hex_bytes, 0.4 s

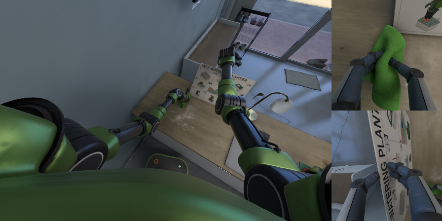R 461 626 650, 28 96 -2, -52 14 -84, 2, tips 0 -9 145, 12 8 146, -12 14 147. L 178 857 577, 20 83 52, 89 7 -45, 9, tips 0 9 144, 12 -14 148, -12 -20 144. Base. Head 11 62. Camera 886, 0 88 47, 100 0 0

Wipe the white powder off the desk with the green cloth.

7FD8037FC800800800FFF8008008008008008008008008007E7C08798800800800FFF800800800800800800800800800800800800800800
